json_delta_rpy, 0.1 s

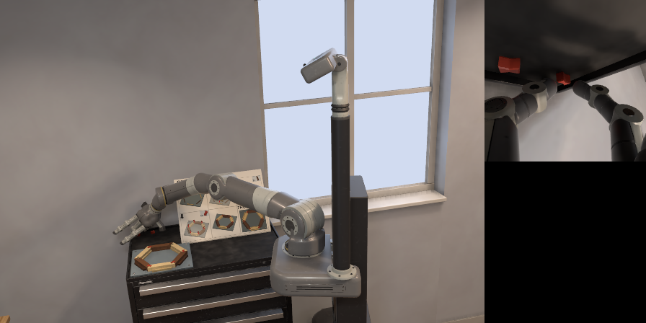R 857 -505 28, 62 -23 -75, 47 88 12, 19, tips 0 -23 176, 30 125 157, 0 20 178, -30 125 157. Base. Camera 15 1476 1007, 15 -94 -30, -99 -13 -7

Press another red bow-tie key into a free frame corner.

{"arm": {"grip": 0.07, "thumb": {"thumb_x": 0.0, "thumb_y": 2.3, "thumb_z": 0.0}, "middle": {"middle_x": 0.0, "middle_y": -3.4, "middle_z": -0.9}}}
